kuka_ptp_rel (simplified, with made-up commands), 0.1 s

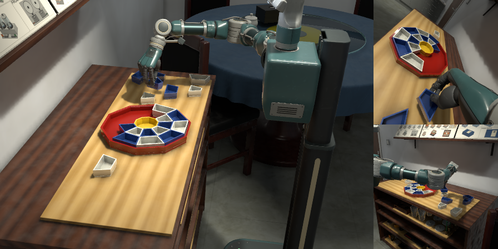R joints 73 65 -72 84 112 -71 -57, 550 -292 108, 0 -2 -100, 34 94 -1, 0, tips 15 39 124, 23 52 125, 6 53 124, -10 41 56, -22 41 51. Torso joints 655. Base. Camera 168 1489 944, 11 -86 -49, -99 -15 3

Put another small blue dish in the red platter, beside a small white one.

PTP_REL {A1 -0.04, A2 0.73, A3 -0.45, A4 3.22, A5 -2.64, A6 2.78, A7 6.43}
GRIP(0.3)
